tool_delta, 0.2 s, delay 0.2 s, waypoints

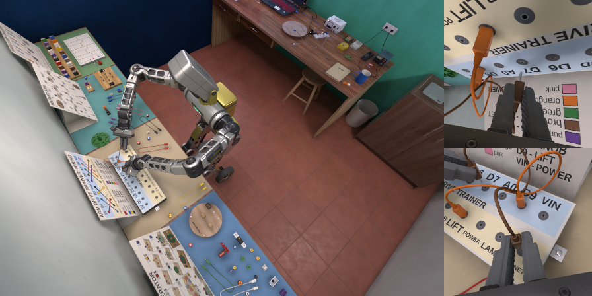R -519 1154 589, -11 71 -69, -99 0 15, 11. L -481 1154 447, -74 67 4, -5 0 -100, 11. Base. Camera 1245, 7 88 47, 100 -8 0

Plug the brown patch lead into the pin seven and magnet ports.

R491499507500500500489 L506499507500500499489 B500500500
